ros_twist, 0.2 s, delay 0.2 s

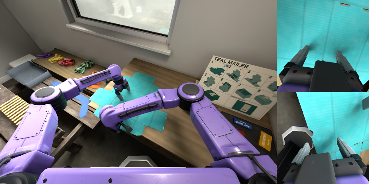R 357 101 28, 22 -10 -97, 88 -41 24, 94. L 580 100 26, -10 -22 -97, -91 42 0, 94. Base. Head 0 52. Camera 125 -1 635, 62 0 -79, 0 -100 0

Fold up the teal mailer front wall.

right_twist: {linear: {x: 0.026, y: -0.013, z: 0.010}, angular: {x: -0.04, y: -0.10, z: 0.00}}
right_gripper: {position: 0.094}
left_twist: {linear: {x: 0.000, y: 0.000, z: 0.000}, angular: {x: 0.00, y: 0.00, z: 0.00}}
left_gripper: {position: 0.094}
cmd_vel: {linear: {x: 0.000, y: 0.000}, angular: {z: 0.00}}
head: {pan: 0.00, tilt: 0.00}
